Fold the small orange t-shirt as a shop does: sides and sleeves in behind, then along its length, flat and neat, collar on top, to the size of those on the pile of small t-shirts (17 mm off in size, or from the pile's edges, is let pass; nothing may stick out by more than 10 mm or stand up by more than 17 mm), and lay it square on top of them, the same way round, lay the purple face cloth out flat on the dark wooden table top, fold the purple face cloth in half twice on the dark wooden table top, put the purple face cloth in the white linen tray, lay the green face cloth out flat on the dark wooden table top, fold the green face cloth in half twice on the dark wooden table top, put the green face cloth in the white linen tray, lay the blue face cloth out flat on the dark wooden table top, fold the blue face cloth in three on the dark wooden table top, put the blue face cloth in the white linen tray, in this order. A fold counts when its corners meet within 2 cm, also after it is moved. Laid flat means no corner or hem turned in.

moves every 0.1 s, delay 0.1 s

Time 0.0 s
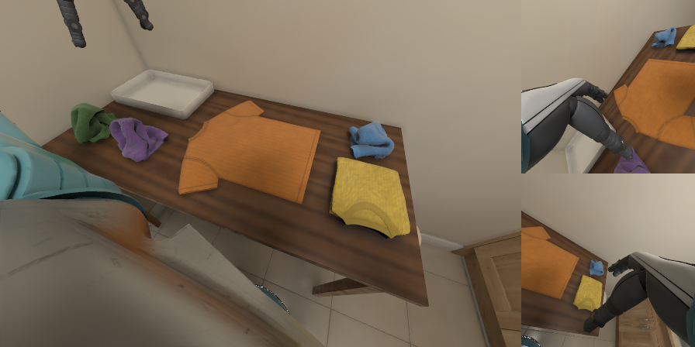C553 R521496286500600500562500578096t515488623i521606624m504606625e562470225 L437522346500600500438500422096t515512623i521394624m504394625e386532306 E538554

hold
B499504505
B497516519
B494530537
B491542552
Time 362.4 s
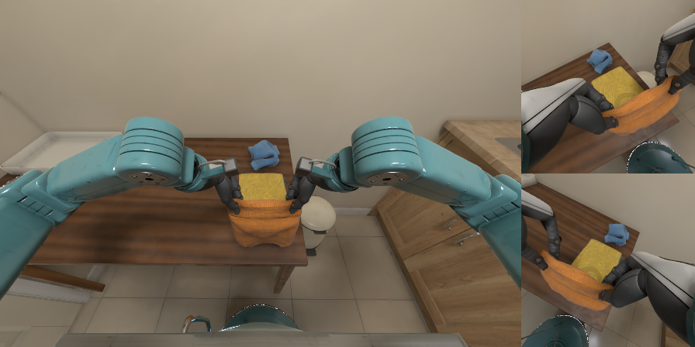C548 R518586301465590473502530595003t513537624i521554625m505557625e602564285 L487586302534590471498470405002t514464625i522448626m509446626e402564290 E500549

hold
hold
hold
hold
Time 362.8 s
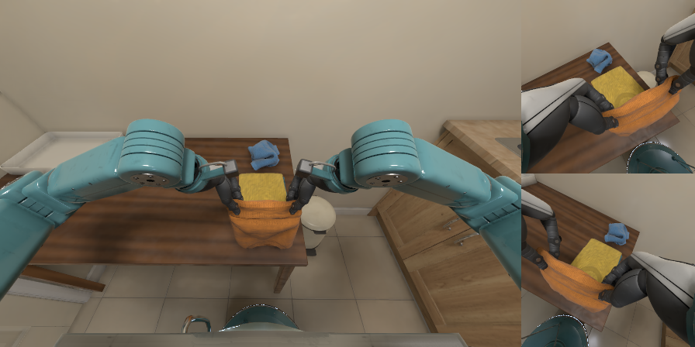C548 R518586302465590473502530595003t513537624i521554625m505557625e602564285 L487586302534590471498470405002t514464625i522448626m509446626e402564290 E500549

hold
hold
hold
hold
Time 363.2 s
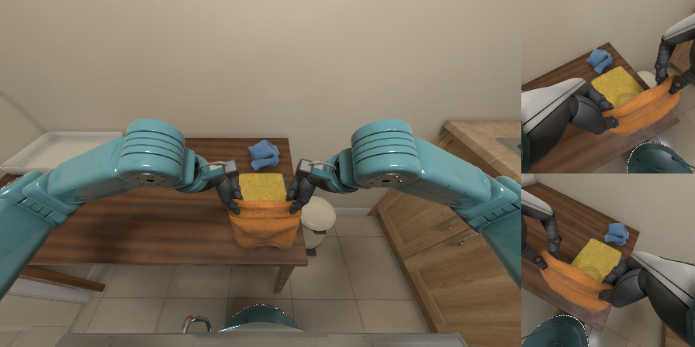C548 R518586302465590473502530595003t513537624i521554625m505557625e602564285 L487586302534590471498470405002t514464625i522448626m509446626e402564290 E500549

hold
hold
hold
hold
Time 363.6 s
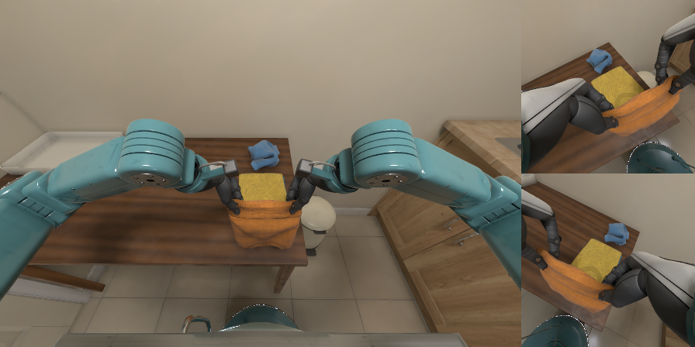C548 R518586302465590473502530595003t513537624i521554625m505557625e602564285 L487586302534590471498470405002t514464625i522448626m509446626e402564290 E500549

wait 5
R500500504 L500500503
R500500508499500500500 L500500508499500500500
R499501513497500500500 L500500513498500500500
R499502516496500501500 L500501516497500500500
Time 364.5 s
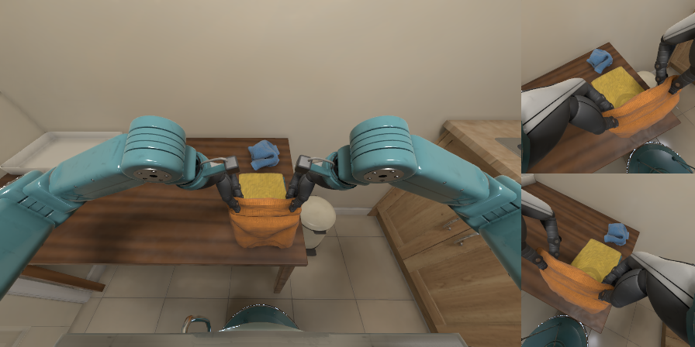C548 R518586305465589471502532595003t513537624i521553625m505557625e602564285 L487586305533589470498469405002t514464625i522448626m509446626e402563290 E500549

R500503517497500501500 L500502517496500499500
R500503516497500500500 L500503517496500499500
R500504516497500500500 L500504516497500500500
R500504516496500500500 L500504516497500500500
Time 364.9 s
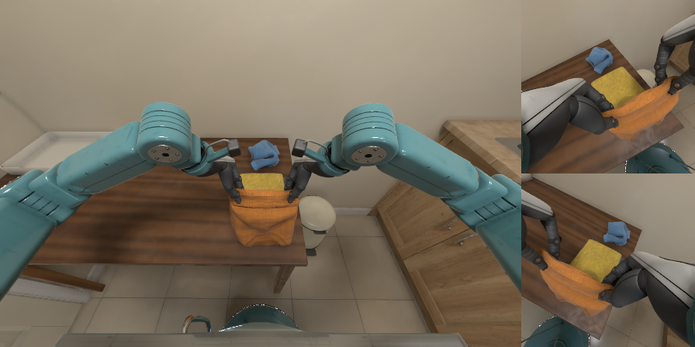C548 R518588311465587467502536593003t513537624i521553625m505557625e601564286 L487588312534587465498464407002t514464625i522448626m509446626e403563291 E500549

R501505516496500500500 L500505516496500500500
R500506516496500500500 L500506516496500500500
R500508515496500500500 L499507515496500500500
R500509515496500500500 L500509515496500500500e503498503
